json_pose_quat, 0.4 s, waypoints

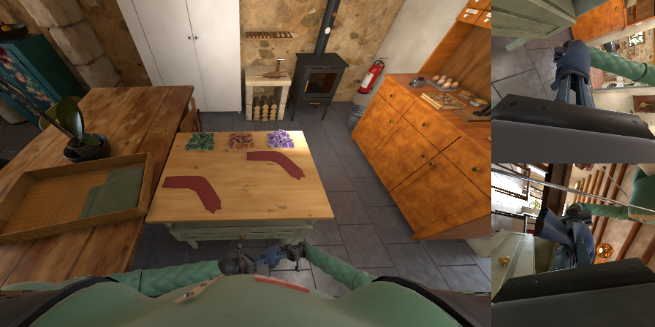R 326 -160 594, -25 90 35, -45 -43 78, 13. L 308 -97 627, 25 -90 -35, -48 -43 77, 12. Base. Head 0 50. Camera 133 -1 1608, 64 0 -77, 0 -100 0
{"right": {"position": [0.326, -0.160, 0.594], "rotation": [0.128, -0.237, 0.516, 0.813], "gripper": 0.013}, "left": {"position": [0.308, -0.097, 0.627], "rotation": [0.515, 0.811, -0.141, 0.241], "gripper": 0.012}, "base": [0.000, 0.000, 0.000], "head": [-0.002, 0.872]}

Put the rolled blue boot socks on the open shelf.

{"right": {"position": [0.325, -0.160, 0.594], "rotation": [0.135, -0.239, 0.515, 0.812], "gripper": 0.008}, "left": {"position": [0.308, -0.096, 0.628], "rotation": [0.513, 0.811, -0.143, 0.241]}}
